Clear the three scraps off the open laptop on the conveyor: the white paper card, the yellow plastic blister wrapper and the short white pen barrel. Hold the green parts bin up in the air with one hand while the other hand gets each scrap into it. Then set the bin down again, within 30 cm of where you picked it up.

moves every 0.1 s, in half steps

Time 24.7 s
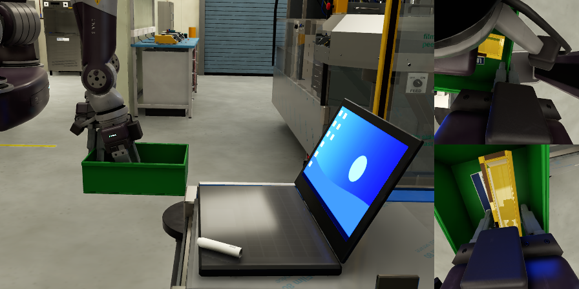C516 R461590479528596500501500400061e440465477 L436584490500588453400500500008e413468528

R498498502
hold
hold
hold
R498474500
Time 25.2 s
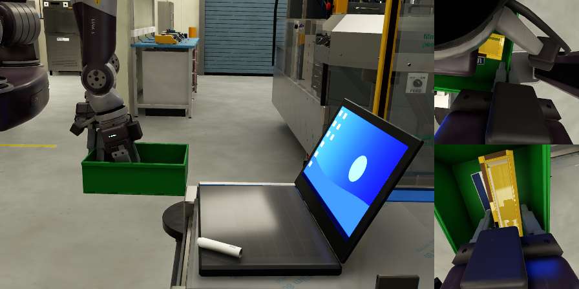C516 R461590480528596500501500400061e440465477 L436584490500588453400500500008e413468528

R498446500
R498418500504498502500
R505404494509498507500
R531420469511506509500
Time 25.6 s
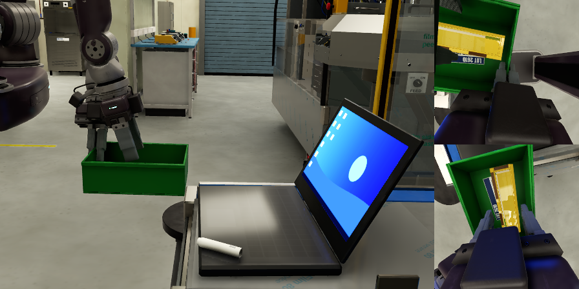C516 R461575479526596504502503400061e432452471 L436584491500588453400500500008e413468528

R556452443507514509500
R565478434501516506500
R560494440497516506500
R554500445498516504500
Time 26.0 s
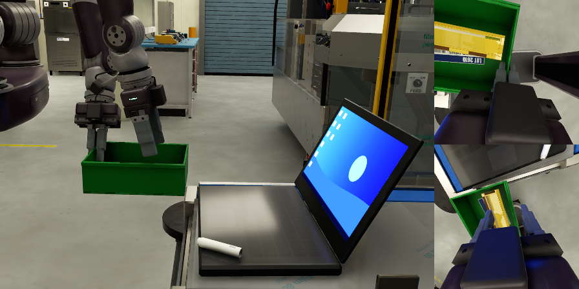C516 R475568466521598504490506401061e437447461 L436584490500588453400500500008e413468528

R541506454498512504500
R528508465498510502500
R521510472498508502500
R523508472498508502500
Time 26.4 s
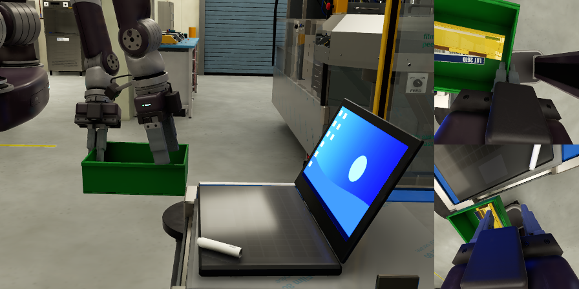C516 R481570460519598503484506401061e445448456 L436583490500588453400500500008e413468528

R525506472498508502500
R529508471496510504479
R545524454495514506500
R560542438497518506500
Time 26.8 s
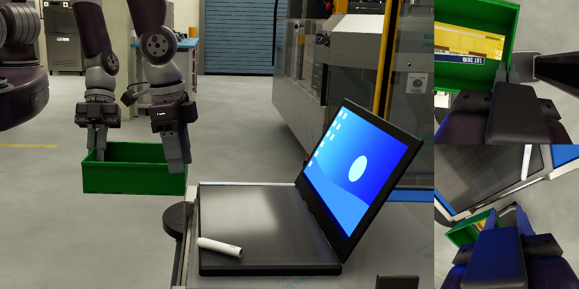C516 R489574451516599500475503403040e451452453 L436583491500588453400500500008e413468528

R567554430501522506500
R565562430501522506500
R563566434499520508500
R560566440497520508500
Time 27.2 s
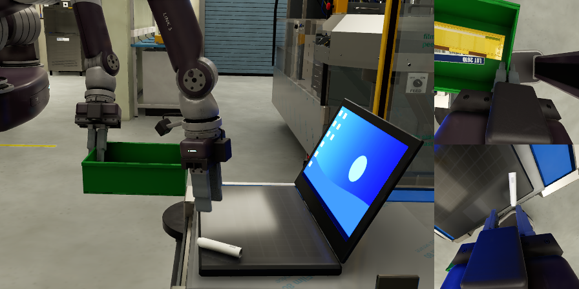C516 R502586438510600499462503407040e463467444 L437584490500588453400500500008e413468528

R549554451497518506500
R534536465498512502500
R518516482498506500500
R505504494
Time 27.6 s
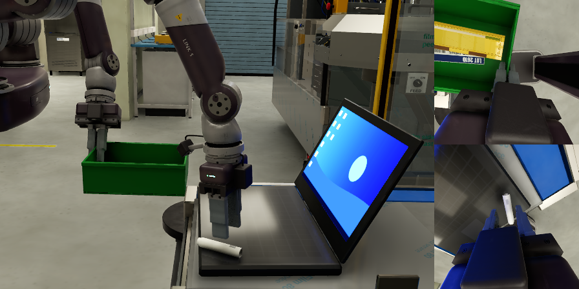C516 R509595430506600497454500411040e468479439 L437584490500588453400500500008e413468528

hold
hold
hold
hold
R498516500
